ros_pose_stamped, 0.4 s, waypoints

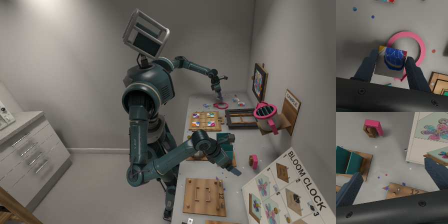R 432 -342 162, 53 24 -82, 42 -91 0, 110. L 454 422 79, 27 1 -96, 3 -100 -1, 49. Base. Camera 353 -852 751, -24 82 -52, 97 18 -16
right_pose: {position: {x: 0.4316, y: -0.3420, z: 0.1616}, orientation: {x: -0.931, y: -0.204, z: -0.297, w: 0.065}}
right_gripper: {position: 0.1100}
left_pose: {position: {x: 0.4542, y: 0.4225, z: 0.0788}, orientation: {x: -0.990, y: -0.014, z: -0.138, w: 0.005}}
left_gripper: {position: 0.0491}
base: {forward: 0.0000, left: 0.0000, turn_left: 0.000}

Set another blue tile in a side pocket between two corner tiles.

left_pose: {position: {x: 0.3986, y: 0.3445, z: 0.0772}, orientation: {x: -0.943, y: 0.299, z: -0.138, w: -0.042}}
left_gripper: {position: 0.0468}
base: {forward: -0.0002, left: -0.0003, turn_left: 0.000}
